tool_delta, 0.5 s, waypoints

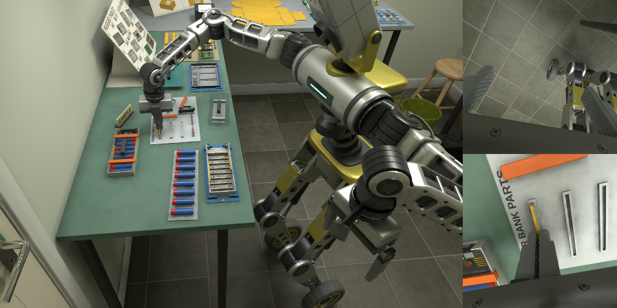R -244 771 975, 0 100 0, 99 0 14, 2. L 238 563 350, 0 100 0, -46 0 89, 110. Base. Camera 1623, 2 68 73, 100 -2 0

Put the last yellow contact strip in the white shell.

R500500488500500500498 L500500500 B500500500
